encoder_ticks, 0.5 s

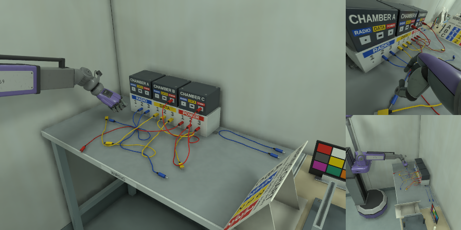R joints -24 73 163 -41 -58 116, 737 198 836, 33 21 -92, 42 -91 -5, 8, tips 18 28 104, 18 67 105, 6 36 86, -9 31 78, -18 32 69. Torso joints 714. Base. Camera 71 -849 1423, 62 63 -46, 70 -71 -2
1773,2874,163,1580,1390,3366,8,18,28,104,18,67,105,6,36,86,-9,31,78,-18,32,69,714,0,0,2048

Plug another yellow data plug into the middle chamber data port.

1702,2841,162,1571,1407,3332,8,18,28,104,18,67,105,6,36,86,-9,31,77,-18,32,71,714,0,0,2048
